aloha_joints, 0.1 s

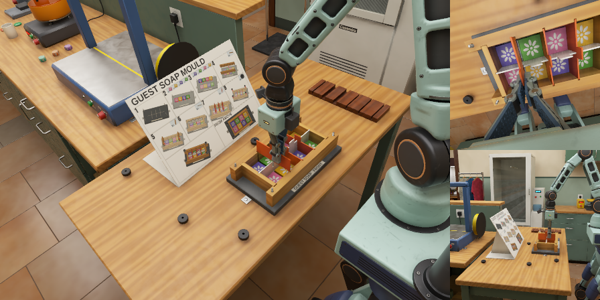R joints 31 19 39 133 -21 34 23, 370 22 107, 0 0 -100, 1 -100 0, 1. Torso joints 412. Base. Camera -33 522 774, 56 -44 -70, -69 -72 -10
[0.548, 0.326, 0.676, 2.323, -0.368, 0.590, 0.405, 0.01, 0.412, 0.000, 0.000, 0.000]

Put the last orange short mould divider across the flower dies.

[0.539, 0.334, 0.668, 2.326, -0.380, 0.581, 0.417, 0.00, 0.412, 0.000, 0.000, 0.000]
